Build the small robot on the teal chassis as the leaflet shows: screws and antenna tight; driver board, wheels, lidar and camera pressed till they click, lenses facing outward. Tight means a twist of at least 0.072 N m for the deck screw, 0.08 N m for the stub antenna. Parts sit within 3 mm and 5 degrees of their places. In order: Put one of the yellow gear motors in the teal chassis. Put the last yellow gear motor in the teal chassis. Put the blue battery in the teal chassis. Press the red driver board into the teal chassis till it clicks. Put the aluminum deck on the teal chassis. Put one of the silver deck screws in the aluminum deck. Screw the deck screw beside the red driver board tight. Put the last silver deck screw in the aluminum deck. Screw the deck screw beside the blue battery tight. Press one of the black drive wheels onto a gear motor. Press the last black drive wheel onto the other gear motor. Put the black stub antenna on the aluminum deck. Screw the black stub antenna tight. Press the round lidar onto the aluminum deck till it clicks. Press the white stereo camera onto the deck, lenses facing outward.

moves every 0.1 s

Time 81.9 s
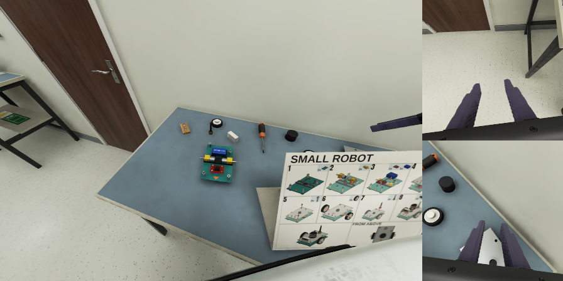C546 R665591356480581556593498537032e638535256 L331601282499588547599508487048e371536187

R535538471502508503500
R525540472502506501500e503506483 Le500499500
R515539475501505501500e502507485 Le500498500
R507533484
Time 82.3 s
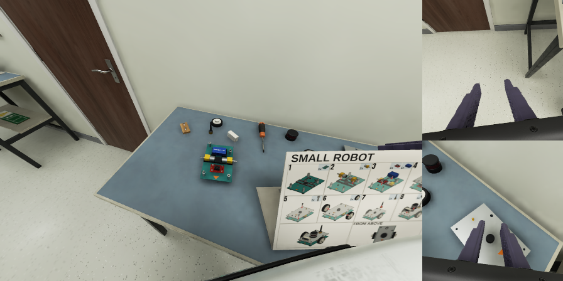C546 R675607345482579559596500528032e639536250 L331600282499588547599508487048e371535187

R503525492
R500514497
hold
hold
R500500500
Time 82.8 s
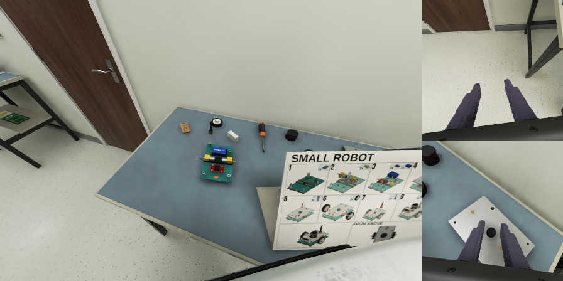C546 R675612344482579559596500528032e639537250 L332600282499588547599508487048e371535187

R500501500500500500520
hold
hold
hold
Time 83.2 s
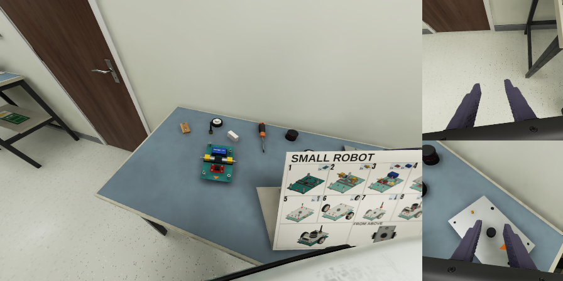C546 R675612344482579559596500528052e639537250 L332600282499588547599508487048e371535187

hold
hold
hold
R499505501
R499510501
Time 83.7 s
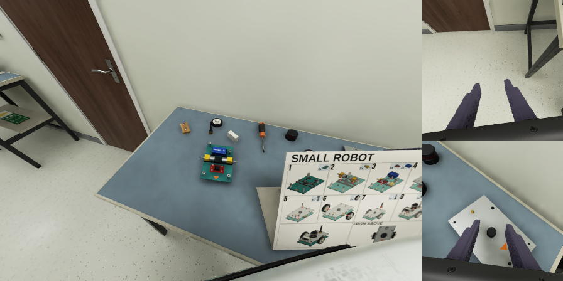C546 R675614344482579559596500528052e639537251 L332600282499588547599508487048e371535187

R500515502
R500516503
R499514503
R500510502
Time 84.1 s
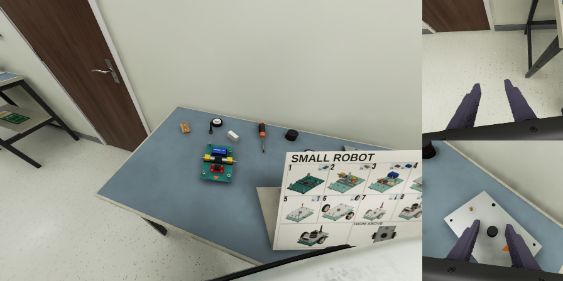C546 R675619345482579559596500528052e638538255 L331600282499588547599508487048e371535187

R500505501
R500502501
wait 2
R500500500500500500460
R500500500500500500460
R500500500500500500460
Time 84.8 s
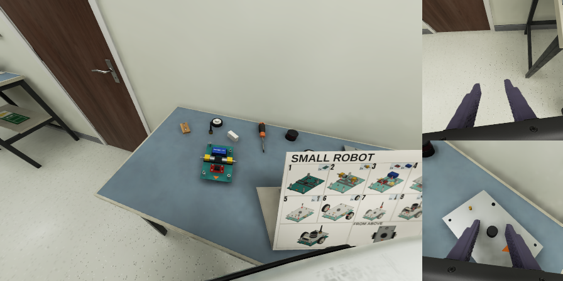C546 R675621345482579559596500528052e638538256 L331600282499588547599508487048e371535187

hold
hold
R500500500500500500469
hold
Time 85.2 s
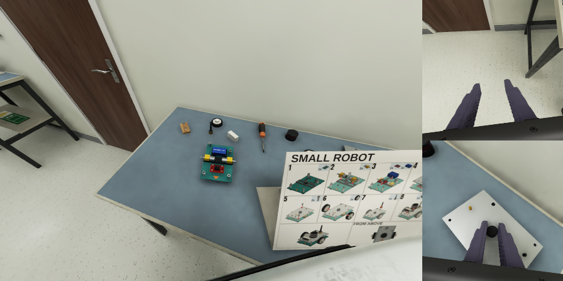C546 R675621345482579559596500528021e638538256 L331600282499588547599508487048e371535187

hold
R500498500
R499490501
R498478502
R495465505
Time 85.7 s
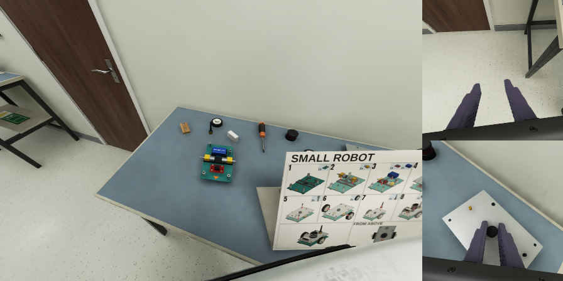C546 R674618345483579559596500528021e639537253 L331600282499588547599508487048e371535187

R491454509
R487447512
R484444513
R480444514500501500500
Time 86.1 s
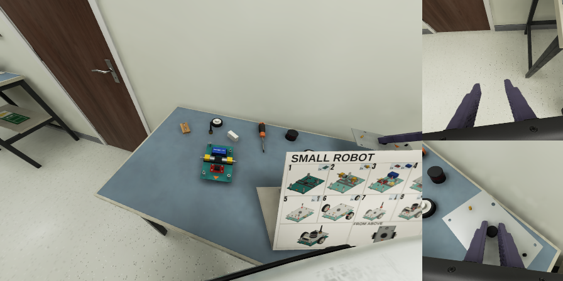C546 R670598349483579559596500528021e640535248 L331600282499588547599508487048e371535187

R476445514500503500500
R473446513499505500500
R470448512498507501500
R466451512498509501500
